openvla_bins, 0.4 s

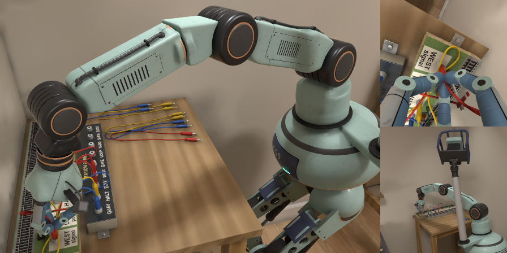R -264 187 684, -22 85 48, -94 -6 -32, 1, tips 0 -7 144, 8 6 145, -7 5 145. Base. Camera 612, 0 -83 -55

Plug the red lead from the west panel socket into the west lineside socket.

128 127 127 128 128 128 1 128 129 127 126 127 126 130 127 126 128 128 128
